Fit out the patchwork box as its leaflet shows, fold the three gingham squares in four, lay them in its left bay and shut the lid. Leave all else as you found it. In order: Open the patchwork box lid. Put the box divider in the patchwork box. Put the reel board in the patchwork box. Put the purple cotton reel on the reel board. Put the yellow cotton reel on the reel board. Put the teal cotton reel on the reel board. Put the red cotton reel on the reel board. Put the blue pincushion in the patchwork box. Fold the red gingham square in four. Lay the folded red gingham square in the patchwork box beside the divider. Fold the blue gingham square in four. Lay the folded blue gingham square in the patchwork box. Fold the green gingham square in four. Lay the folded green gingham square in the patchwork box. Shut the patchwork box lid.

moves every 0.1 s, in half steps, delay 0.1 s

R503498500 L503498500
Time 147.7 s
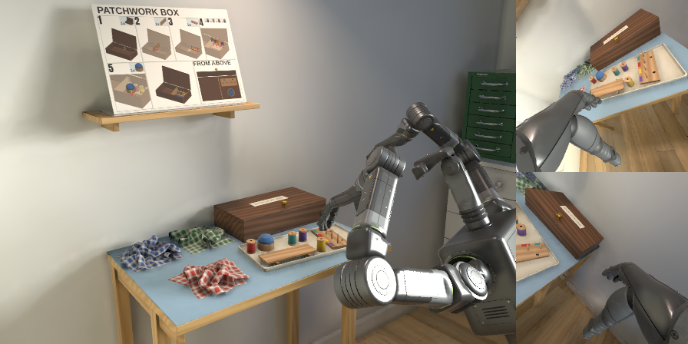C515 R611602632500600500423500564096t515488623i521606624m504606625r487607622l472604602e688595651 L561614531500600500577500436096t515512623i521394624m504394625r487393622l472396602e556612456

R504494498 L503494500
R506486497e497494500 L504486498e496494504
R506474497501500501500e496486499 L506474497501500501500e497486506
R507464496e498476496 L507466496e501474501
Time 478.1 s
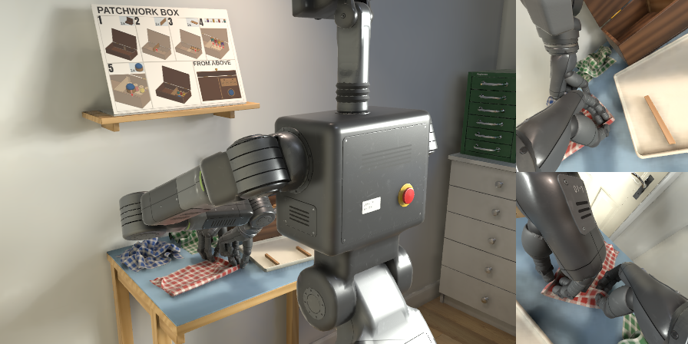C515 R469646560497600497429496430000t516543621i523558624m506558623r490540558l479540553e559577582 L488646548499600501566501424002t516459622i523441624m506442623r490460564l479461558e440586485

Rt500506498i499495499m500496499r500501499l500501499 Lt501495498i500503499r500500497
R500500497t500508497i499495498r500501499l500501499 Lm500503500l500500498
Rt500509497 L500500500t500495498r500500497l500500498
R500502497i499494498m499496498r500501499 Li499504499m500503499l500500498
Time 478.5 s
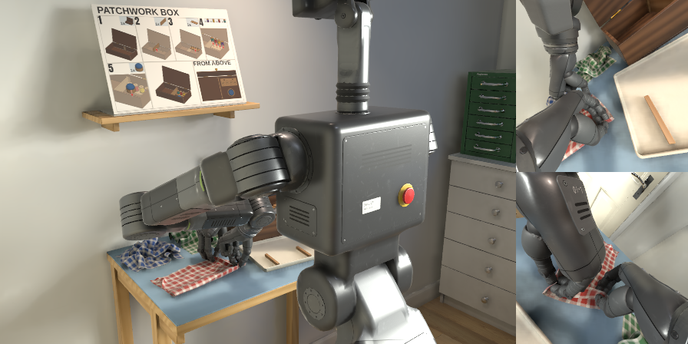C515 R469646560497600497429496430000t516543621i523557624m506557624r490541557l478542551e559577582 L488646548499600501566501424000t516456621i523443623m506444623r490460561l479460555e440586485

R500502497r500502499 Lt500494498r500499497l500499498
Rm500495498 Lm500503498l500499498
hold
Lt500493498i500504499m499504499r499499498l500499499
Ll500499499
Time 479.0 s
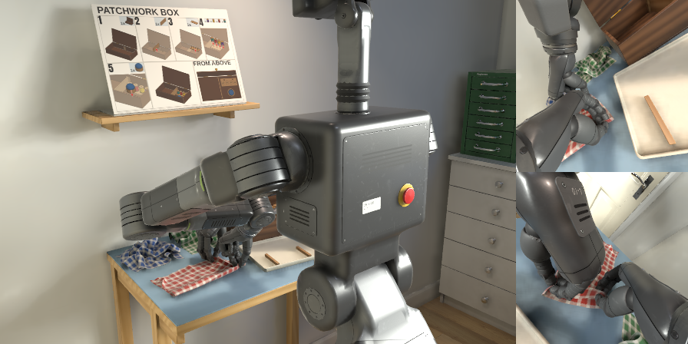C515 R469646560497600497429496430000t516543622i523557625m506557624r490543556l478542551e559577582 L488646548499600501565501424000t516455621i523443624m506445623r490459558l479459552e440586485

Li500505499
Lt501492497m500504498r500498499
Li499505499m500504498
Li499505498
Lt500492497m500504498
R501498499 L500496497
R500494497 L500492497
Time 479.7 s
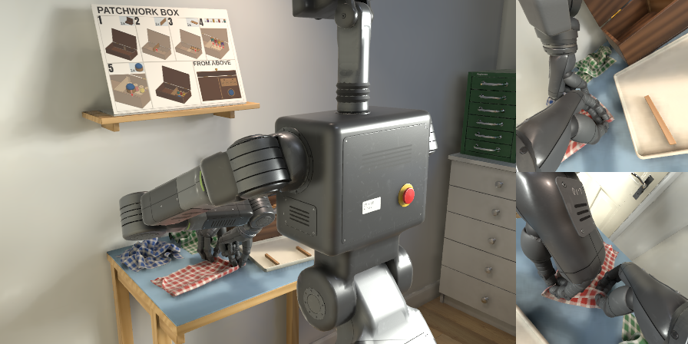C515 R469646560497600497429496430000t516543622i523557625m507557624r490543556l478542551e559577582 L488646548499600501566501424000t516455622i523444624m506446623r490457556l478458551e440586485

R500488497t501509497 L498486496e496488504
R498482496 L498482496
R498478496 L498478496
R497478494t500509497i499493498m499496498 L497478494
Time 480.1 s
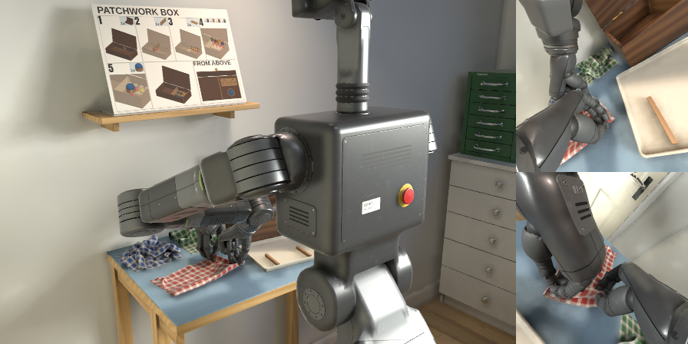C515 R468644560497600497429496430000t517544622i523557625m506556624r490543556l478542551e559576582 L488643547500600501565501424000t517455622i523443624m506446623r490457556l478458551e439584485

R497480494 L497480494
R497480494m500495498 L498480496
R498482496t500510496i499492497 L498482496
R500486497e497486503 L500486497
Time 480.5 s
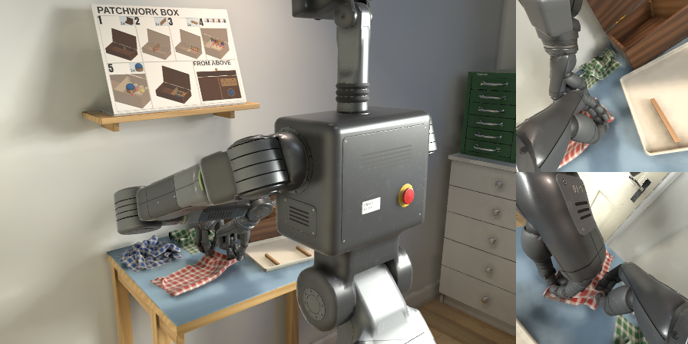C515 R467640559497600497429496429000t516544622i523557625m506555624r490543556l478542551e558574583 L487639547500600501566501424000t517455622i523443624m506446623r490457556l478458551e438583485

R501492499
Rm499495498 L501496499
hold
hold
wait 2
